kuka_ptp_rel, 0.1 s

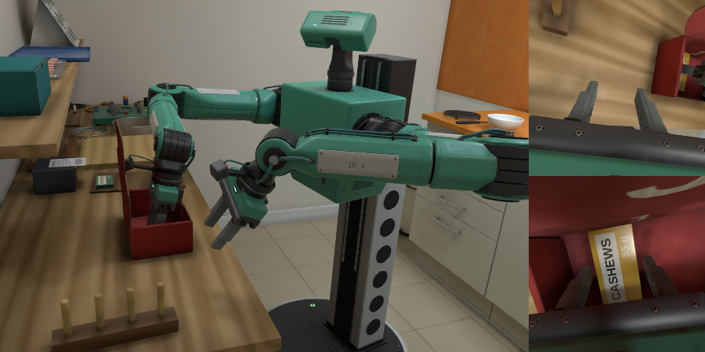R joints 96 8 -95 85 -99 85 -92, 627 62 33, 25 -4 -97, -18 -98 0, 68. L joints 126 69 -120 114 104 -55 36, 583 310 130, 40 -38 -83, -16 -92 35, 49. Torso joints 523. Base. Camera 916 1039 538, -48 -80 -34, -86 50 4

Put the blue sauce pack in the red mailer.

R: PTP_REL {A1 1.64, A2 0.79, A3 1.10, A4 1.21, A5 1.66, A6 2.12, A7 2.09}
L: PTP_REL {A1 -0.03, A2 -0.07, A3 0.00, A4 -0.06, A5 0.02, A6 0.02, A7 0.00}
